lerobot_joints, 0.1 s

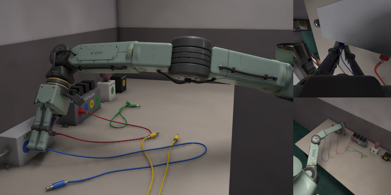R joints -43 106 106 61 106 95 165, 860 309 51, 0 63 -78, -1 -78 -63, 11. Torso joints 577. Base. Camera 409 936 380, 26 -93 -28, -96 -27 0
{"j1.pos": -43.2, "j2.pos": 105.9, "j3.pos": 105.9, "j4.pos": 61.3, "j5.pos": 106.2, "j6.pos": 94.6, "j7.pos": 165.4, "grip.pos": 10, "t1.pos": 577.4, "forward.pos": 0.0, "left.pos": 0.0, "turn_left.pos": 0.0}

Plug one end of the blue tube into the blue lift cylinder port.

{"j1.pos": -42.1, "j2.pos": 105.5, "j3.pos": 106.1, "j4.pos": 59.5, "j5.pos": 106.6, "j6.pos": 94.0, "j7.pos": 165.8, "grip.pos": 0, "t1.pos": 577.4, "forward.pos": 0.1, "left.pos": 0.0, "turn_left.pos": 0.0}
